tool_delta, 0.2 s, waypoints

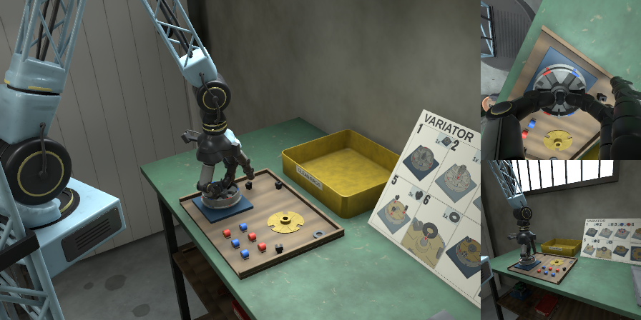R -110 701 1128, -2 100 4, 53 -2 85, 17, tips 0 -22 158, 30 98 175, 0 18 161, -30 98 175. Camera 759, -4 48 88, 100 9 0

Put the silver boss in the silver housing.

R500500500500500500507t500496500i500500500m500504500r500500500
